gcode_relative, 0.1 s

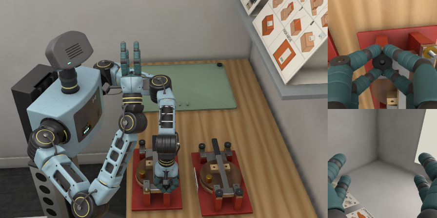R 350 -69 679, -25 60 76, 29 -70 66, 99, tips 19 -58 131, 19 58 131, -19 58 131, -19 -58 131. L 471 -88 123, 0 0 -100, -96 -29 0, 1, tips 19 8 130, 19 -9 130, -19 -8 130, -19 8 130. Base. Camera 806 -1008 1282, -27 73 -63, 94 35 0

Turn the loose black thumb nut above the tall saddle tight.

T2 G91 G1 X0.0 Y0.0 Z0.0 A0.1 B0.0 C-12.8 S0.8
T2 M100 (thumb) 1.0 1.2 0.2
T2 M100 (ring) 0.0 2.1 0.2
